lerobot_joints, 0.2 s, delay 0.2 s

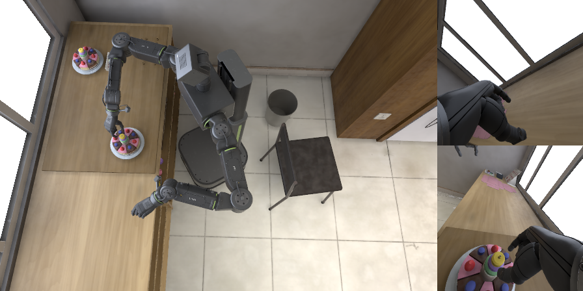R joints 85 55 -87 118 74 -52 43, 489 -101 956, -12 22 -97, 87 49 0, 22, tips 12 16 104, 12 64 105, 5 36 62, -8 34 53, -18 34 48. L joints 85 80 -79 123 46 -57 58, 542 330 1045, 38 2 -93, -92 -5 -38, 36, tips 12 -5 105, 12 -72 105, 5 -36 62, -8 -33 55, -18 -33 50. Torso joints 683. Base. Camera 359 643 2434, -18 -28 -94, -88 48 2
{"right_j1.pos": 84.7, "right_j2.pos": 54.8, "right_j3.pos": -87.1, "right_j4.pos": 117.7, "right_j5.pos": 74.3, "right_j6.pos": -52.3, "right_j7.pos": 42.6, "right_grip.pos": 27, "right_thumb_x.pos": 12.2, "right_thumb_y.pos": 15.5, "right_thumb_z.pos": 104.3, "right_index_x.pos": 12.4, "right_index_y.pos": 63.6, "right_index_z.pos": 105.4, "right_middle_x.pos": 5.0, "right_middle_y.pos": 36.2, "right_middle_z.pos": 61.8, "right_ring_x.pos": -8.2, "right_ring_y.pos": 34.1, "right_ring_z.pos": 53.3, "right_little_x.pos": -18.4, "right_little_y.pos": 33.6, "right_little_z.pos": 48.3, "left_j1.pos": 85.0, "left_j2.pos": 80.4, "left_j3.pos": -78.6, "left_j4.pos": 122.9, "left_j5.pos": 45.7, "left_j6.pos": -56.8, "left_j7.pos": 58.1, "left_grip.pos": 45, "left_thumb_x.pos": 12.3, "left_thumb_y.pos": -5.4, "left_thumb_z.pos": 104.5, "left_index_x.pos": 12.2, "left_index_y.pos": -72.2, "left_index_z.pos": 105.2, "left_middle_x.pos": 5.3, "left_middle_y.pos": -36.3, "left_middle_z.pos": 62.2, "left_ring_x.pos": -8.4, "left_ring_y.pos": -33.3, "left_ring_z.pos": 55.2, "left_little_x.pos": -18.0, "left_little_y.pos": -32.6, "left_little_z.pos": 50.5, "t1.pos": 683.3, "forward.pos": 0.0, "left.pos": 0.0, "turn_left.pos": 0.0}

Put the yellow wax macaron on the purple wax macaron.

{"right_j1.pos": 90.6, "right_j2.pos": 66.1, "right_j3.pos": -85.4, "right_j4.pos": 117.3, "right_j5.pos": 84.0, "right_j6.pos": -57.4, "right_j7.pos": 26.8, "right_grip.pos": 27, "right_thumb_x.pos": 12.4, "right_thumb_y.pos": 15.4, "right_thumb_z.pos": 104.4, "right_index_x.pos": 12.3, "right_index_y.pos": 62.7, "right_index_z.pos": 105.3, "right_middle_x.pos": 5.1, "right_middle_y.pos": 36.4, "right_middle_z.pos": 62.3, "right_ring_x.pos": -8.2, "right_ring_y.pos": 34.1, "right_ring_z.pos": 55.1, "right_little_x.pos": -17.5, "right_little_y.pos": 32.7, "right_little_z.pos": 49.8, "left_j1.pos": 84.9, "left_j2.pos": 80.4, "left_j3.pos": -78.7, "left_j4.pos": 122.9, "left_j5.pos": 45.6, "left_j6.pos": -56.7, "left_j7.pos": 58.2, "left_grip.pos": 45, "left_thumb_x.pos": 12.3, "left_thumb_y.pos": -5.5, "left_thumb_z.pos": 104.6, "left_index_x.pos": 12.0, "left_index_y.pos": -72.3, "left_index_z.pos": 105.2, "left_middle_x.pos": 5.3, "left_middle_y.pos": -36.9, "left_middle_z.pos": 61.5, "left_ring_x.pos": -8.4, "left_ring_y.pos": -33.3, "left_ring_z.pos": 55.2, "left_little_x.pos": -17.8, "left_little_y.pos": -32.5, "left_little_z.pos": 50.5, "t1.pos": 684.0, "forward.pos": 0.0, "left.pos": 0.0, "turn_left.pos": 0.0}
